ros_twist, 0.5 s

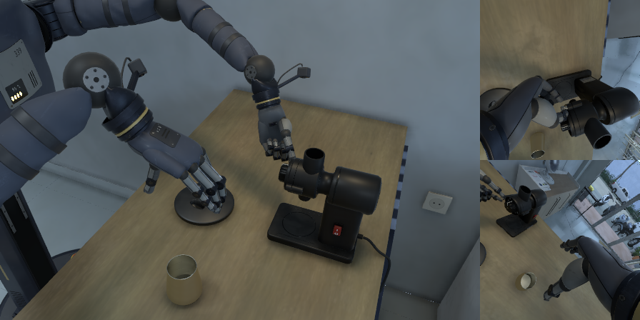R 568 -251 287, 0 0 -100, 100 0 0, 96, tips 15 -12 123, 21 106 124, 4 106 125, -13 107 122, -28 104 102. L 740 22 167, 39 -86 -33, -9 -39 92, 9, tips 14 -30 123, 15 -65 125, 7 -44 71, -10 -41 63, -22 -40 57. Base. Camera 730 -697 717, -12 78 -61, 99 16 1

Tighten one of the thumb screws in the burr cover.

right_twist: {linear: {x: 0.000, y: 0.000, z: 0.000}, angular: {x: 0.00, y: 0.00, z: 0.00}}
right_gripper: {position: 0.096}
right_thumb: {thumb_x: 0.000, thumb_y: 0.000, thumb_z: 0.000}
right_index: {index_x: 0.000, index_y: 0.000, index_z: 0.000}
right_middle: {middle_x: 0.000, middle_y: 0.000, middle_z: 0.000}
right_ring: {ring_x: 0.000, ring_y: 0.000, ring_z: 0.000}
right_little: {little_x: 0.000, little_y: 0.000, little_z: 0.000}
left_twist: {linear: {x: -0.001, y: -0.001, z: 0.000}, angular: {x: -0.17, y: 0.04, z: 0.00}}
left_gripper: {position: 0.023}
left_thumb: {thumb_x: 0.003, thumb_y: 0.004, thumb_z: 0.001}
left_index: {index_x: 0.000, index_y: 0.000, index_z: 0.000}
left_middle: {middle_x: 0.000, middle_y: -0.001, middle_z: 0.003}
left_ring: {ring_x: 0.000, ring_y: 0.002, ring_z: 0.003}
left_little: {little_x: 0.000, little_y: 0.000, little_z: 0.003}
cmd_vel: {linear: {x: 0.000, y: 0.000}, angular: {z: 0.000}}
